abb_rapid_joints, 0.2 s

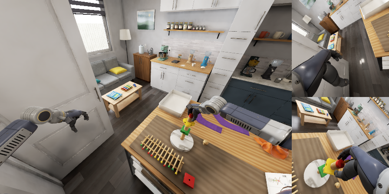R joints 62 88 -98 91 64 -53 42, 567 -312 1199, -1 -1 -100, 100 -5 0, 38, tips 15 20 125, 24 73 125, 6 72 125, -10 41 60, -22 40 54. L joints 84 74 -83 95 75 -60 -3, 495 400 1212, 2 3 -100, -98 20 -1, 74, tips 15 -2 124, 24 -91 125, 7 -91 126, -10 -40 66, -21 -39 60. Torso joints 834. Base. Head 0 37. Camera 119 -1 1709, 80 0 -61, 0 -100 0
T_ROB_R: MoveAbsJ [62.2,88.0,-97.7,91.4,63.8,-52.7,41.6], vmax, fine, tool0;
T_ROB_R: g_MoveTo 37.6;
T_ROB_R: Set_thumb [14.6,19.8,124.7];
T_ROB_R: Set_index [24.1,72.5,125.4];
T_ROB_R: Set_middle [6.3,72.5,125.3];
T_ROB_R: Set_ring [-10.2,41.2,60.1];
T_ROB_R: Set_little [-21.7,39.7,54.5];
T_ROB_L: MoveAbsJ [83.8,74.3,-82.9,95.1,74.8,-60.2,-3.0], vmax, fine, tool0;
T_ROB_L: g_MoveTo 74.4;
T_ROB_L: Set_thumb [15.1,-1.9,124.2];
T_ROB_L: Set_index [24.3,-91.4,125.3];
T_ROB_L: Set_middle [6.7,-91.1,125.5];
T_ROB_L: Set_ring [-9.5,-39.9,65.8];
T_ROB_L: Set_little [-21.4,-38.9,59.7];
Set_torso [834.3];
Set_base [0.0,0.0,0.0];
Set_head [0.0,37.2];

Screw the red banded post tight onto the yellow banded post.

T_ROB_R: MoveAbsJ [64.3,86.4,-96.1,86.1,81.4,-47.2,9.2], vmax, fine, tool0;
T_ROB_R: Set_thumb [15.2,20.2,124.7];
T_ROB_R: Set_index [24.1,72.8,125.4];
T_ROB_R: Set_middle [6.3,72.8,125.2];
T_ROB_R: Set_ring [-10.2,40.9,64.8];
T_ROB_R: Set_little [-20.7,38.7,58.5];
T_ROB_L: MoveAbsJ [83.7,74.1,-83.1,95.0,74.6,-60.0,-3.0], vmax, fine, tool0;
T_ROB_L: g_MoveTo 73.9;
T_ROB_L: Set_thumb [15.2,-1.5,124.2];
T_ROB_L: Set_index [24.2,-91.6,125.3];
T_ROB_L: Set_middle [6.6,-91.3,125.5];
T_ROB_L: Set_ring [-9.6,-39.8,65.8];
T_ROB_L: Set_little [-21.6,-38.9,59.3];
Set_torso [836.4];
Set_base [-0.1,0.0,0.0];
Set_head [0.1,37.3];
